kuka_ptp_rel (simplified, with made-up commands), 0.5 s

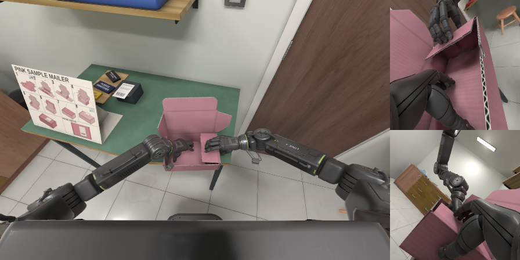R joints 34 47 -69 87 -36 48 72, 402 -81 846, -1 61 -79, -2 79 61, 65, tips 13 0 105, 18 78 105, 4 78 105, -10 79 102, -23 80 90. L joints 19 34 -53 105 36 -51 -2, 416 52 792, 2 -2 -100, -59 81 -3, 81, tips 12 12 103, 17 -87 105, 3 -89 104, -11 -90 102, -24 -88 86. Torso joints 780. Base. Head 0 56. Camera 120 -1 1438, 56 0 -83, 0 -100 0

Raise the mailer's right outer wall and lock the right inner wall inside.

R: PTP_REL {A1 5.31, A2 0.93, A3 -6.28, A4 3.63, A5 -8.26, A6 -6.40, A7 8.75}
R: GRIP(58.1)
R: SET_thumb({thumb_x 1.0, thumb_y -1.0, thumb_z -0.2})
R: SET_index({index_x 0.1, index_y -5.8, index_z 0.0})
R: SET_middle({middle_x 0.0, middle_y -6.0, middle_z 0.0})
R: SET_ring({ring_x 0.2, ring_y -4.8, ring_z 0.1})
R: SET_little({little_x 0.0, little_y -4.2, little_z 2.0})
